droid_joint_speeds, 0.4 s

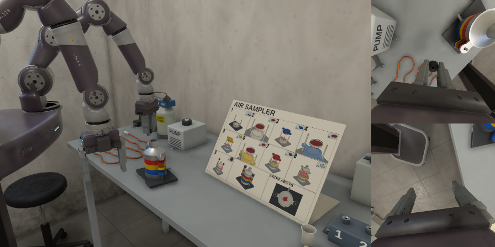R joints -24 24 17 125 0 14 87, 331 -67 149, 0 0 -100, 89 46 0, 92. L joints 17 30 20 104 0 27 133, 417 300 143, -1 0 -100, -49 -87 1, 24. Torso joints 808. Base. Camera 557 -794 523, 1 95 -31, 100 -2 -3

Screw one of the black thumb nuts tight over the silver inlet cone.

[0.00, -0.01, 0.00, 0.01, 0.00, 0.00, 0.00, 0.02, -0.04, -0.03, 0.01, 0.03, 0.00, -0.01, 0.04, 0.80, 0.000, 0.000, 0.000, 0.000]
